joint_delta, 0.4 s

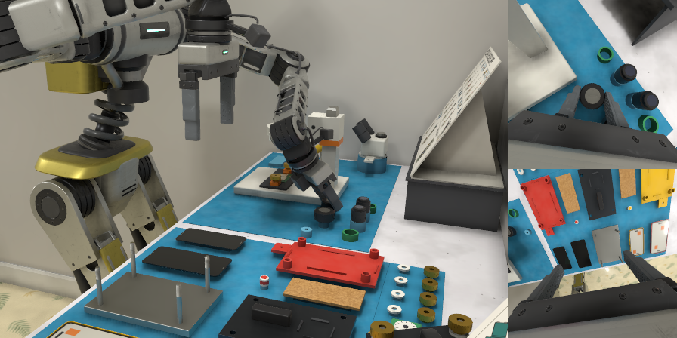R joints 94 68 -77 114 -81 105 -133, 380 -300 1037, 0 0 -100, 0 -100 0, 110. L joints 70 18 -103 90 41 -92 127, 479 124 778, 40 41 -82, 71 -70 -1, 42. Torso joints 401. Base. Camera 723 -1021 1211, -34 89 -30, 93 36 1

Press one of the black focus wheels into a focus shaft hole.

L520511518531516472493494 B500500500
